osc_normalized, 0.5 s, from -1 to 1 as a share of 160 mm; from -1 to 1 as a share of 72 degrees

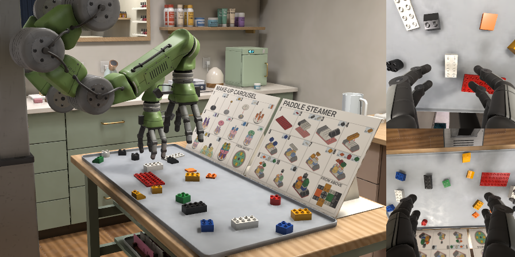R 355 -158 1027, 0 0 -100, 0 100 0, 126, tips 18 -74 147, 18 74 147, -18 74 147, -18 -74 147. L 393 156 891, -1 0 -100, 3 -100 0, 83, tips 18 53 147, 18 -46 147, -18 -46 147, -18 46 147. Base. Camera -285 -1401 1348, 47 86 -21, 88 -48 0

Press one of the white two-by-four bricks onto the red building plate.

[0.000, 0.000, 0.000, 0.000, 0.000, 0.000, -1.00, 0.000, 0.000, 0.000, 0.000, 0.000, 0.000, 0.000, 0.000, 0.000, 0.000, 0.000, 0.000, 0.010, 0.001, -0.041, 0.000, 0.000, 0.000, 0.18, 0.000, -0.088, 0.000, 0.000, 0.068, 0.000, 0.000, 0.068, 0.000, 0.000, -0.068, 0.000, 0.000, 0.000, 0.000]
